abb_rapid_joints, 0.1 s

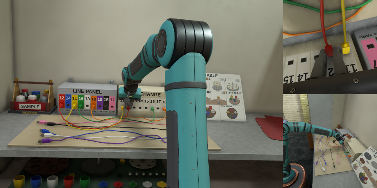R joints 0 10 99 -9 36 15, 874 -20 66, 57 -9 -82, 16 99 0, 14. Camera -344 260 381, 94 -27 -19, -26 -96 6
MoveAbsJ [0.0,10.5,99.4,-8.9,35.6,15.2], vmax, fine, tool0;
g_MoveTo 13.9;

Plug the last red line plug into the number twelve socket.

MoveAbsJ [0.1,11.3,98.5,-9.0,35.5,15.2], vmax, fine, tool0;
g_MoveTo 0.0;
